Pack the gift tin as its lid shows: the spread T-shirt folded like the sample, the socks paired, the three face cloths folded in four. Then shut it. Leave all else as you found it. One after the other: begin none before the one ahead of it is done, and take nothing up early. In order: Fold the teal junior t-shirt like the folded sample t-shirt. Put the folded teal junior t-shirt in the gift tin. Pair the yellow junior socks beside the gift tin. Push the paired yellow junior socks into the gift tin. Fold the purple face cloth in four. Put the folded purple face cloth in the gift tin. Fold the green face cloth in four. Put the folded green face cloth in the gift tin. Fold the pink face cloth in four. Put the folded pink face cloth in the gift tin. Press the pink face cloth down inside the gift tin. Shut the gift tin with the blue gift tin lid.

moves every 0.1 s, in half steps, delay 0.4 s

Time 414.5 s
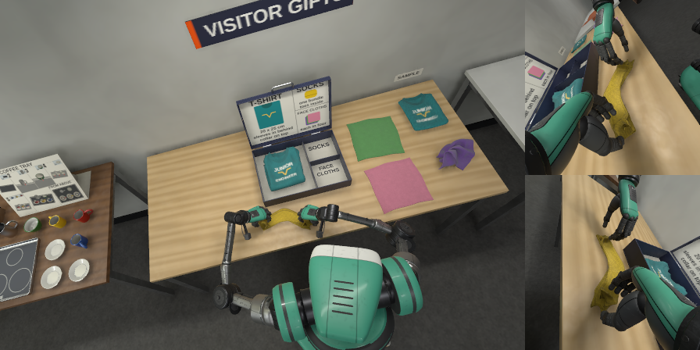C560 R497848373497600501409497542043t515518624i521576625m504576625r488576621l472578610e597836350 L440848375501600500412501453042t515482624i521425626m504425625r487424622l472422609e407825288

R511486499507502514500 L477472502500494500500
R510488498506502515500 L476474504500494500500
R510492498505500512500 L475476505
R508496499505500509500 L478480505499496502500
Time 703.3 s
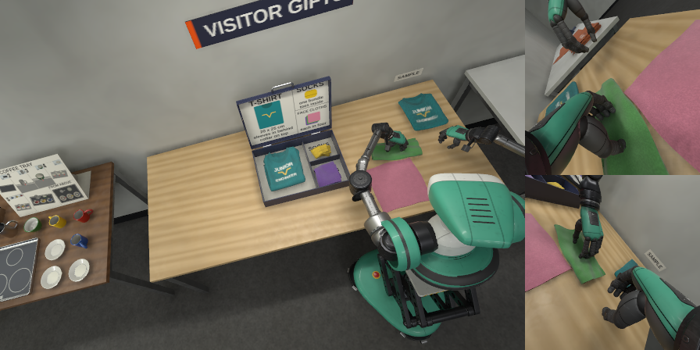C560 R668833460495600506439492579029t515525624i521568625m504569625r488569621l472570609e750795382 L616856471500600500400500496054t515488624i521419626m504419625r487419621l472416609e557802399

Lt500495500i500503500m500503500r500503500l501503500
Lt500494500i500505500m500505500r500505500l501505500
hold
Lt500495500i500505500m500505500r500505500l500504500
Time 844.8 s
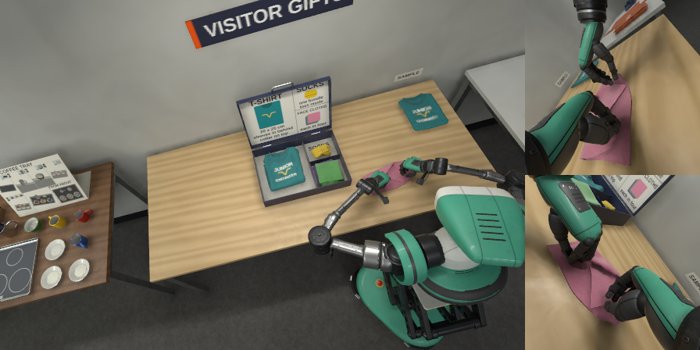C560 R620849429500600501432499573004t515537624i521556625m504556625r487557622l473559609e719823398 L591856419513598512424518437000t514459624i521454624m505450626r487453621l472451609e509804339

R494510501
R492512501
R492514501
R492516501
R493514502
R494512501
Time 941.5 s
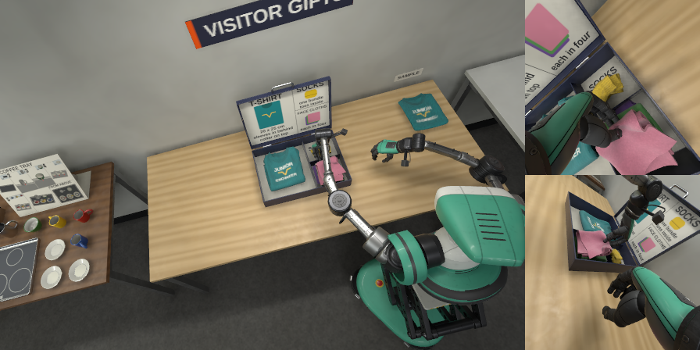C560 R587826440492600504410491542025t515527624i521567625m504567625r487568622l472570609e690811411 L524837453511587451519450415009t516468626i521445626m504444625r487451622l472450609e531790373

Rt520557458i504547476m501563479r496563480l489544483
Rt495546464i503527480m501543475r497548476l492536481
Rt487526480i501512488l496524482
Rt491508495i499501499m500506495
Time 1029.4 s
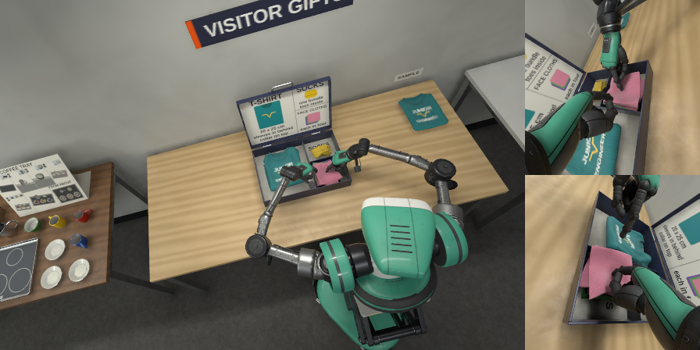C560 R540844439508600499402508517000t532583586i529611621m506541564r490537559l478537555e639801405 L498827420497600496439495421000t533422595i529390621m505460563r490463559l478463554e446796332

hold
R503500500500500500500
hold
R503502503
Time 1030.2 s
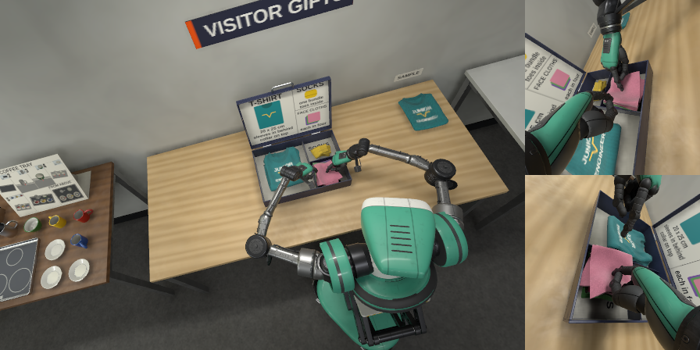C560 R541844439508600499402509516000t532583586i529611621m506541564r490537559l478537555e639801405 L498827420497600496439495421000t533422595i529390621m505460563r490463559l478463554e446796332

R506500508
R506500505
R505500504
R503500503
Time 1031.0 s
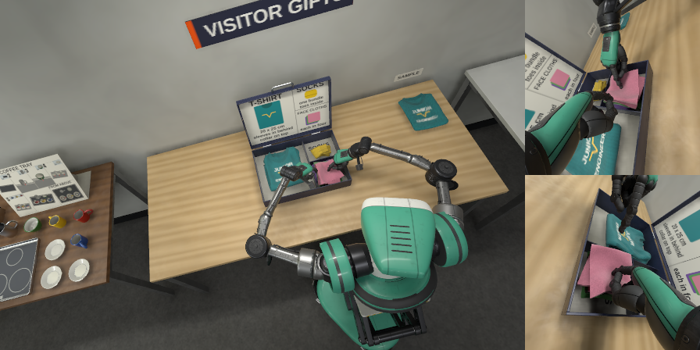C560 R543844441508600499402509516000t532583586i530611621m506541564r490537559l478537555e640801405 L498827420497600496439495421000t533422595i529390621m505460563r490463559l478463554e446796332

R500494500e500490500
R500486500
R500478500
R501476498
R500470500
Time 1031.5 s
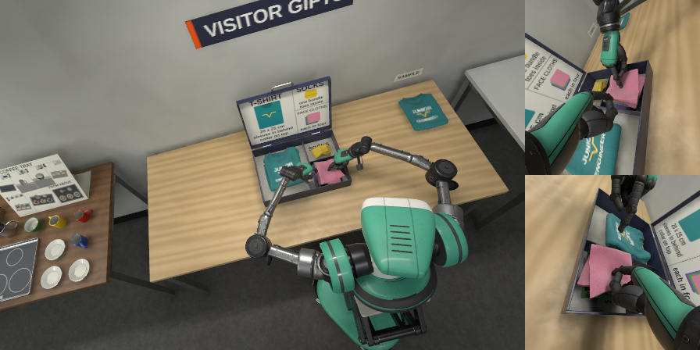C560 R543844441509600499402509516000t532583586i530611621m506541564r490537559l478537555e640800405 L498827420497600496439495421000t533422595i529390621m505460563r490463559l478463554e446796332

R503468500
R504468501500502500500
R507472501500502503500
R513474500500502503500
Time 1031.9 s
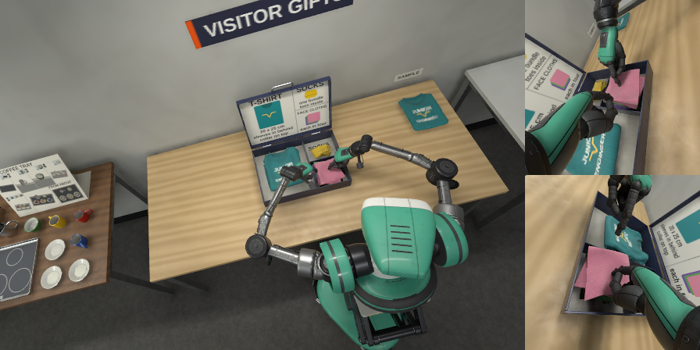C560 R543840441509600499402509516000t532583586i529610622m506541564r490537559l478537555e640798405 L498827420497600496439495421000t533422595i529390621m505460563r490463559l478463554e446795332

R519476503
R525476505500504500500
R527478505500504503500
R533480504
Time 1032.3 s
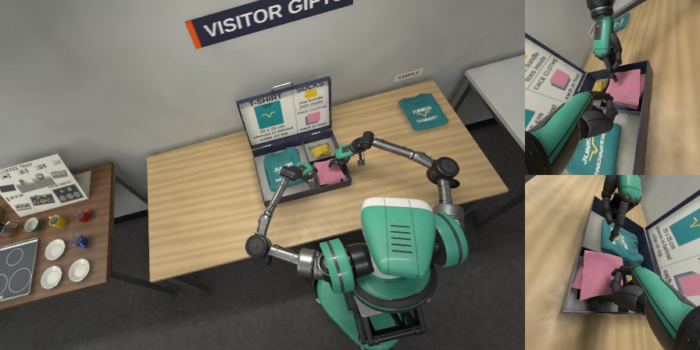C560 R544833442508600499402508517000t532583586i529610622m506541564r490537559l478537555e641796405 L498827420497600496439495421000t533422595i529390621m505460563r490463559l478463554e446795332

R536482507499502502500e528490492
R533484507500504500500
R529488506 L498498499
R523492504
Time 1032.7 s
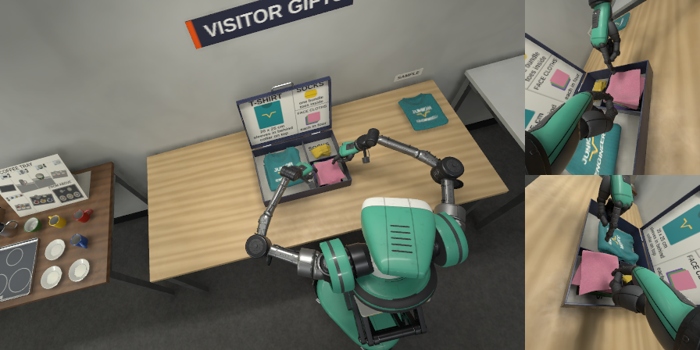C560 R550829443506600499402506519000t532583586i529610622m506541564r490537559l478537555e646795404 L498827420497600496439495421000t533422595i529390621m505460563r490463559l478463554e446795332

R517496501499500502500
R510498501
hold
hold
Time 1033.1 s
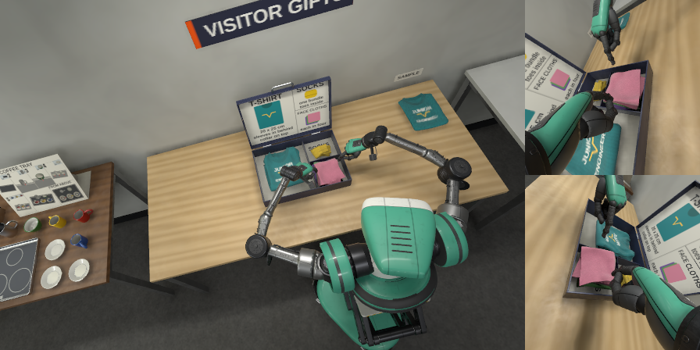C560 R556826444506600499402506521000t532583586i529610622m506541564r490537559l478537555e650794402 L498827420497600496439495421000t533422595i529390621m505460563r490463559l478463554e446795332

hold
R498496499 L501496498
R500486500503500500500e497500497 L501488498e501494498
R501474498e494498495 L501476498502500501500e504488498
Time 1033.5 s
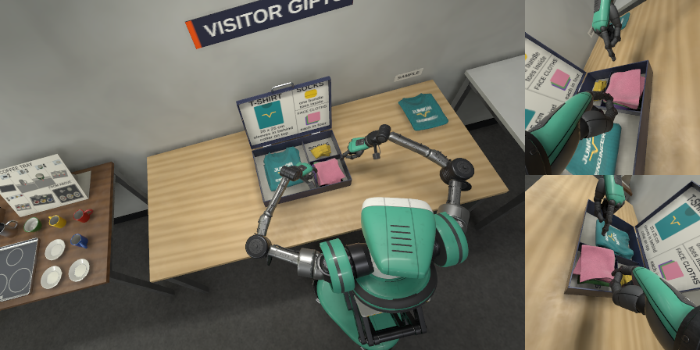C560 R558826444505600498402505521000t532583586i529610622m506541564r490537559l478537555e652794402 L498827420497600496439495421000t533422595i529390621m505460563r490463559l478463554e446795332

R501464496e492488491 L501464498e507480498
R501460496e488478490 L501456498e508474499
R501450498e486470488 L500450497e510470498
R500448500e486466488 L500448500e511466499
R500450500e486464488 L500450500e510464498
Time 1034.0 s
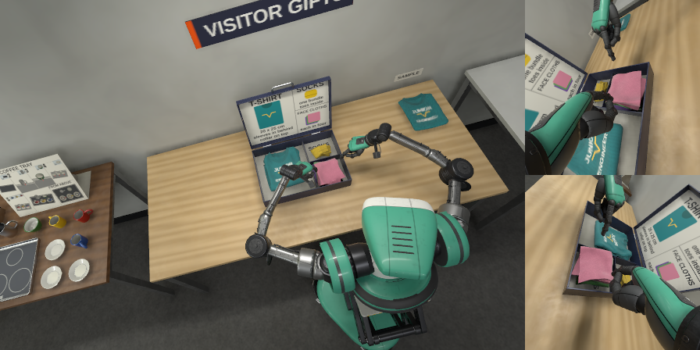C560 R558821444505600500402505521000t532583586i529610622m506541564r490537559l478537555e650793401 L498822420496600496439495421000t533422595i529390621m505460563r490463559l478463554e447793332

R500456500e489464488 L500454500e510464498
R500460500e492464488 L500458500e508464496
R500460500e492464488 L500458500e508464496
R500456500e491462489 L500458500e508464496
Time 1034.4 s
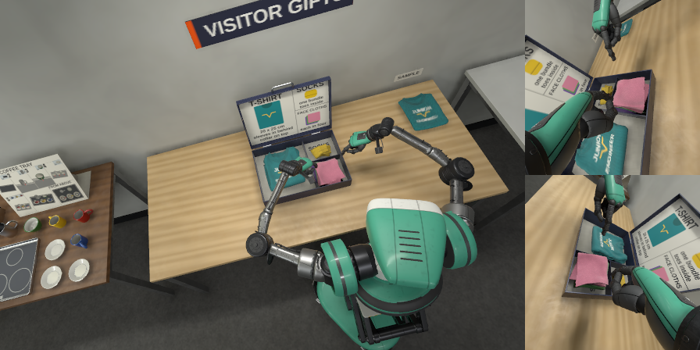C560 R558809444505600500402505521000t532583586i529610622m506541564r490537559l478537555e647786398 L498811420497600496439495421000t533422595i529390621m505460563r490463559l478463554e449786332

R500458500e493464489 L500460500e508464496
R500462500e493466489 L500462500e508466496
R500462500e492464491 L502460501e508466496
R500460500e492464491 L500460500e508466496
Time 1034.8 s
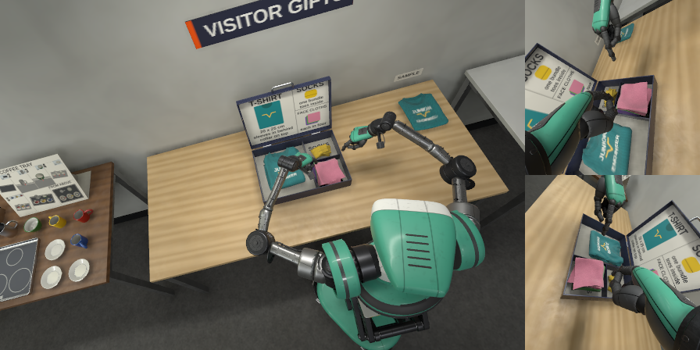C560 R558800444505600500402505521000t532583586i529610622m506541564r490537559l478537555e645778396 L498802420496600496439495421000t533422595i529390621m505460563r490463559l478463554e451778331

R501462498e492466491 L500462500e508466496
R500460500e492464491 L501460498e508464496
R500460500e492460491 L500458500e507462498
R500460500e492462491 L500460500e507464498
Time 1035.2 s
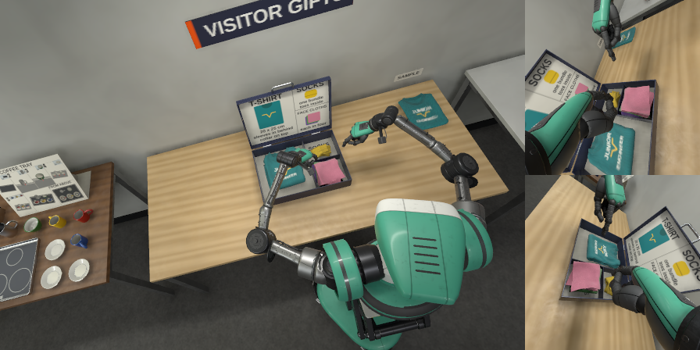C560 R558792444505600500402505521000t532583586i529610622m506541564r490537559l478537555e643770394 L498794420496600496439495421000t533422595i529390621m505460563r490463559l478463554e453770331

R500458500e491462492 L500458500e508464499
R500458500e491462492 L502456501e508464499
R500456500e491462492 L500456500e508464499
R502458501e490462494 L500456500e508464499
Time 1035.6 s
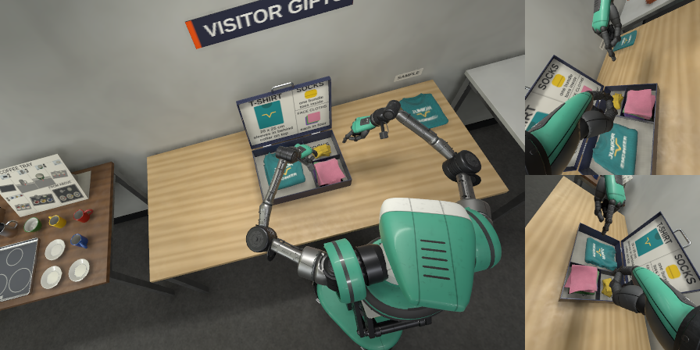C560 R558784444505600500402505521000t532583586i529610622m506541564r490537559l478537555e642762392 L498785420496600496439495421000t533422595i529390621m505460563r490463559l478463554e455763331

R500458500e490462494 L500458500e507464501
R500464500e490468494 L500464500e508468499
R500472500e491472492 L500472500e507472498
R500482500e491482495 L500482500e507484501
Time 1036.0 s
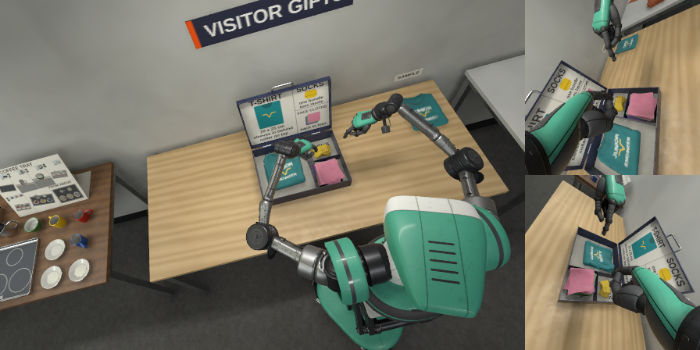C560 R558774444505600500402505521000t532583586i529610622m506541564r490537559l478537555e640754391 L498776420496600496439495421000t533422595i529390621m505460563r490463559l478463554e457755331

R500492500498500499500e493498496 L500492500e506498502
L500500500498498499500e503508503
hold
L500496500500500500500
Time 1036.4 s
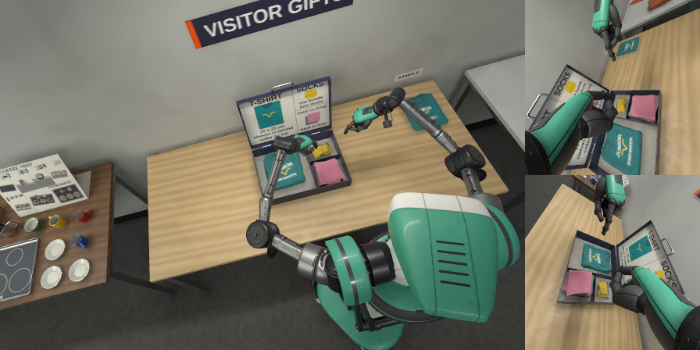C560 R558768444505600500402505521000t532583586i529610622m506541564r490537559l478537555e638748389 L498769420496600496439495421000t533422595i529390621m505460563r490463559l478463554e458749331

hold
hold
Lt500505505i499501500m500501503
L500498500t498524521i498502501m500502517r500500501
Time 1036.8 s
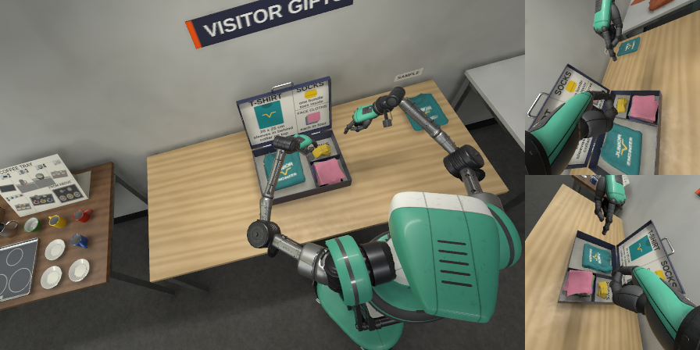C560 R558768444506600499402506521000t532583586i529610622m506541564r490537559l478537555e637749389 L498770420497600496440495421000t533422595i529390621m505460563r490463559l478463554e459750331

Lt492550530i496503502m500481548r500500502l501500501
Lt488572524i496506503m500451556r500498505l501499503
Lt487560510i497504502m501440540r500499504
Lt489543498i499501501l501500502
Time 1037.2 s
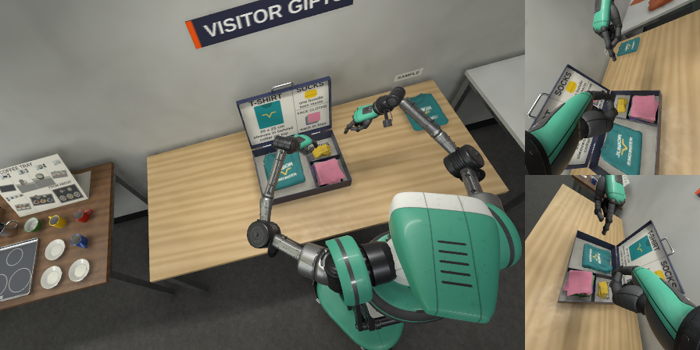C560 R558768444506600499402506521000t532583586i529610622m506541564r490537559l478537555e637749389 L498770420497600496439495421000t533428602i528391622m505462569r490463559l478463554e459750331

Lt493521496m501476501r500500502l500500501
Lm500488499r500499501l500500501
Lm500493499r500499501
Lr500499501l501499501
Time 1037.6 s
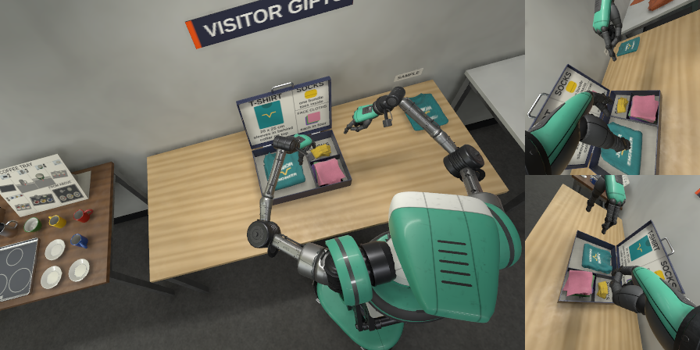C560 R558768444506600499402506521000t532583586i529610622m506541564r490537559l478537555e637749389 L498770420497600496439495421087t518502626i524395624m506405626r490462563l479462557e459750331

Rt500495509i498499500m500499504r500500501
Rt497471530i496498501m500500523r500496511l501498503 Lr500499501l500499501
Rt491436539i494497502m499526552r499509545l501498528
Rt486425528i494497502m499559554r497541560l498522551
Rt487439509m499557534r498570546l492560544
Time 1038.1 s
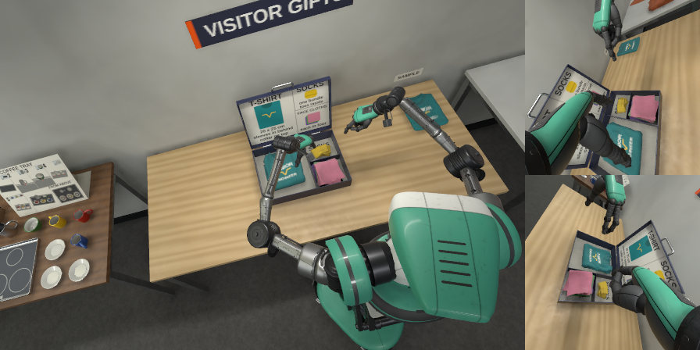C560 R558768444506600499402506521000t532583587i529610622m506540564r490537559l478537555e637749389 L498770420497600496439495421096t515512623i524394624m506394625r490461565l479461559e459750331

Rt491461497i498498501r498560517l494563520
Rt495480496m500518500l497544497
Rr500511498l500517494
Rl500507496
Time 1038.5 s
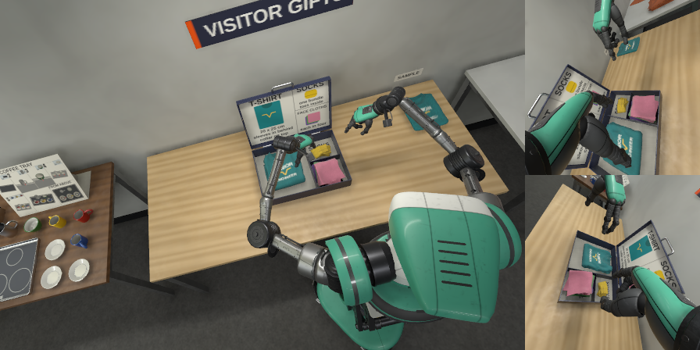C560 R558768444506600499402506521062t522516628i522607624m504578624r489559616l477545598e637749389 L498769420497600496439495421096t515512623i524394624m506394625r490460566l478461559e459750331

B501500500
B506500500
R500500500 B514500501
Rl500499501 B520500502
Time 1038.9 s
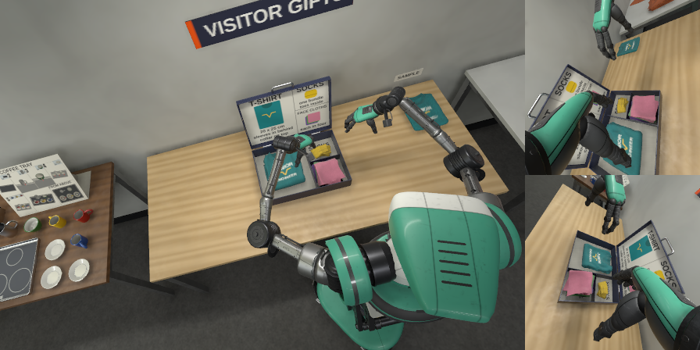C560 R558768444506600499402506521096t515488623i521606624m504605626r487606622l472602604e637749389 L498769420497600496439495421096t515512623i524394624m506394625r490460566l478461559e459750331

B520500502
Rl500501500 B514500501
hold
R503492487502500501500
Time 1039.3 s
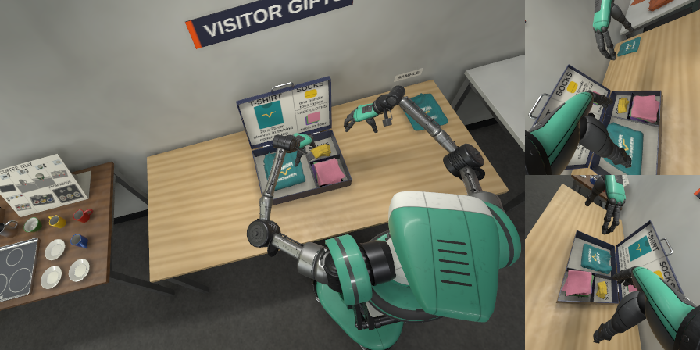C560 R557767447505600499402505521096t515488623i521606624m504606626r488607621l472604602e636749394 L497769423497600496440495420096t515512623i524394624m506394625r490460566l478461559e457750336

hold
hold
hold
hold
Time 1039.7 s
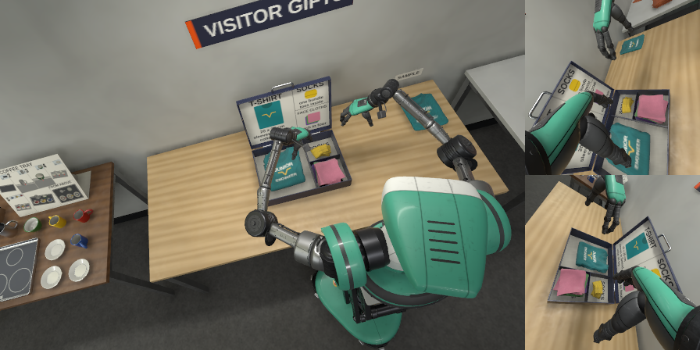C560 R555769454506600498402506521096t515488623i521606624m504606626r488607621l472604603e635749398 L495770430497600495440494420096t515512623i524394624m506394625r490460566l478461559e457750339

hold
hold
hold
hold
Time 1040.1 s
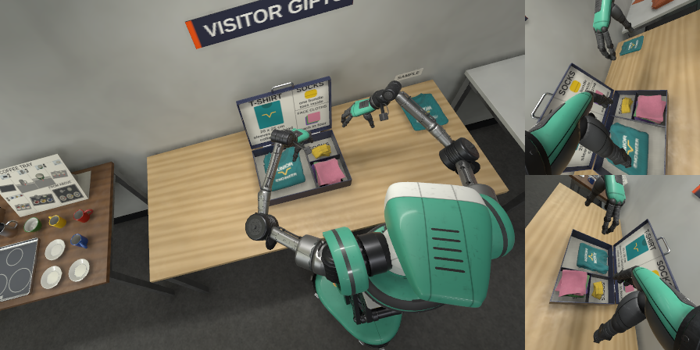C560 R556768452505600499402505521096t515488623i521606624m504606626r488607621l472604603e635749398 L495769428497600496440495420096t515512623i524394624m506394625r490460566l478461559e457750339

R504500501 L499498507503498500500t500494501i500502501m500503500
R507504504 L496496517504494498500t500488501i500508501m500508500
R513506503 L492492525507492498500t500485501i500511501m500512500
R518506500500502500500 L491488529513490497500t500487500i500512500m500512500
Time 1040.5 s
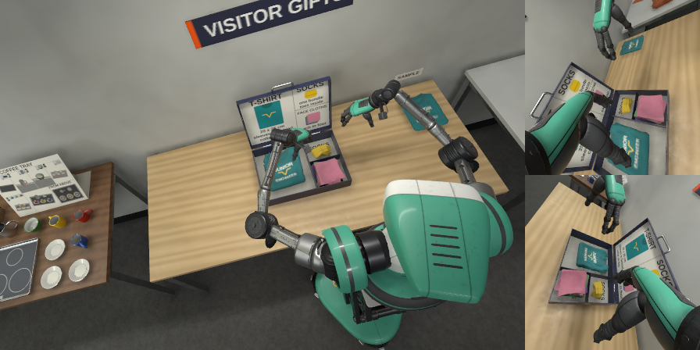C560 R556768452505600499402505521096t515488623i521606624m504606626r488607621l472604603e635749398 L495769428497600496440495420096t515512623i524394624m506394625r490460566l478461559e457750339

R524504499 L492486535515488497500t500488500i500511500m500512500
R524504499500502503500 L491486536515486497500t500486500i500511500m500512500
R524506502 L489486541515484497500t500484500i500511500m500512500
R524508502500502500500 L489486541515484497500t500487500i500511500m500512500
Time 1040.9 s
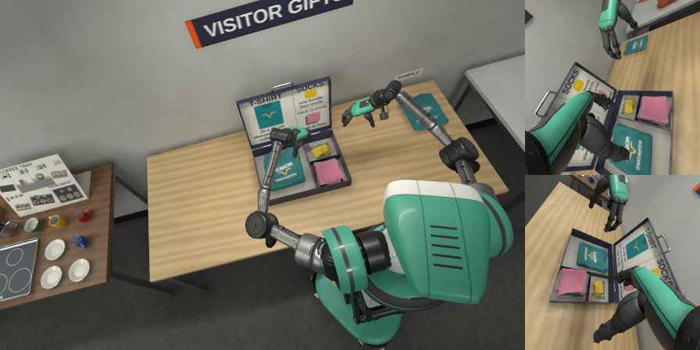C560 R558769453505600499402505521096t515488623i521606624m504606626r488607621l472604603e637750397 L494768432498600500443499418079t515498624i524405626m506404625r490460566l478461559e457750340

R524508502500502500500 L489486541515486497500t500491500i500512500m500512500
R524508502 L489486541517486496500t500498500i500512500m500512500
R524506502500502500500 L489486541517486496500t500498500i500506500m500505500
R526506501 L491486539515484497500t500501500
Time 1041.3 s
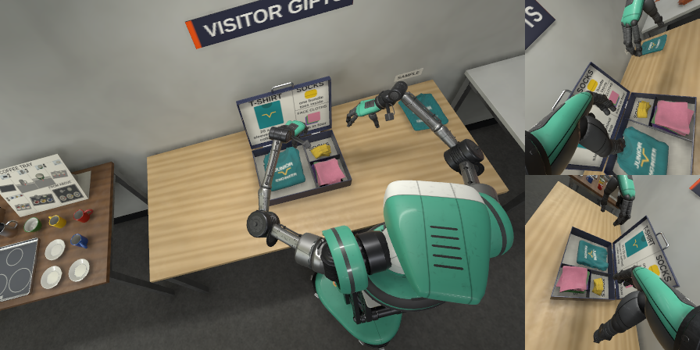C560 R563770453504600499403504522096t515488623i521606624m504606626r488607621l472604603e641751396 L492766441500599510452509413047t515481624i524419626m506419625r490460566l478461559e458751342

R526506501502502501500 L491486539515484497500t501493499i499504499m500502499
R524508502 L489486541515486497500t500499500i500502500m500502500
R524508502499502502500 L491486542515486497500t500495499i500504499m500503499
R524506502 L489486541515486497500t501489497i500506498m500506498r500500497l500500497
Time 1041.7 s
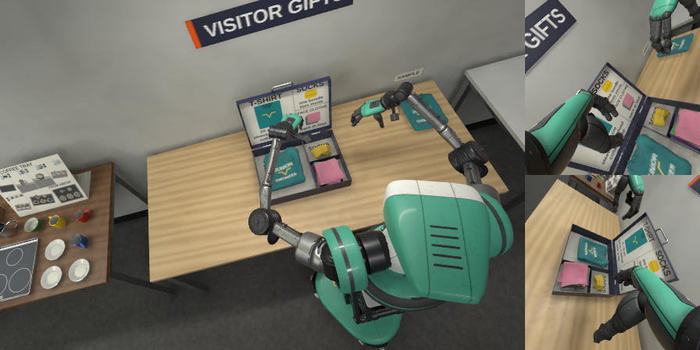C560 R568772454504600499403504524096t515488623i521606624m504606626r488607621l472604603e645753395 L490763450501598521462520410030t515476624i524431626m506431625r490460566l478461559e460751344

R523506501 L491488539515486497500t500501500i500499500m500500501r500500501l501500500
R523506501502502501500 L489486541518484497500r500500501
R526506501 L491486542518484497500m500497501l500500502
R526508501 L491488539515486497500
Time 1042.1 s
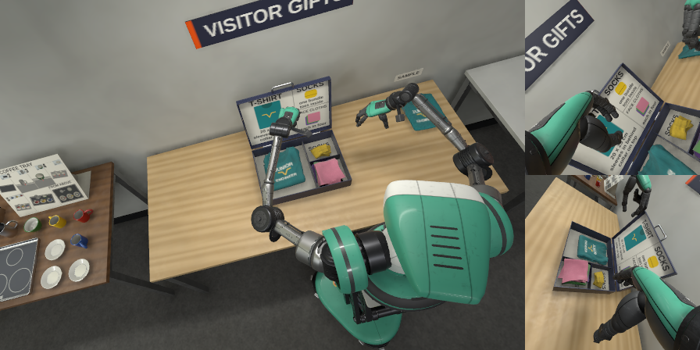C560 R573774454503600499403503525096t515488623i521606624m504606626r488607621l472604603e649754393 L488760459500595532472530409023t515471624i524435625m506433624r490460566l478461559e463752347

R526508501500502500500 L491488539515486497500
R524506502 L491488542515484497500
R524506502499502502500 L491486542515484497500
R524508502 L491486539515486497500
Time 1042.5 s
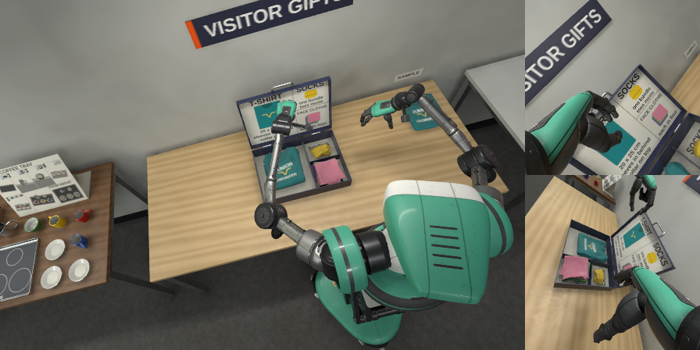C560 R578775454502600500403502526096t515488623i521606624m504606626r488607621l472604603e653755391 L486757468498591542483542411025t515473624i524433625m506433625r490460566l479461560e466753350

R524508502500502500500 L491488539515486497500e519498518
R524506502502502501500 L491488542517484496500
R524506502 L491486542518484497500
R526506501 L492486540517484498500
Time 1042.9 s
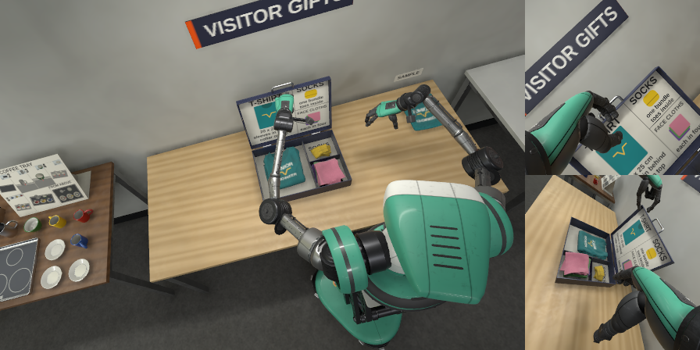C560 R583777455501600499404501527096t515488623i521606624m504606626r488607621l472604603e656756389 L484754478495586551494551414026t515473624i524433625m506432625r490460566l478461560e470753354

R526506501500502500500 L491488542515486497500
R523506501 L491488539515486497500
R520506501500502500500 L492488535513486497500
R517506501 L494490529511488499500
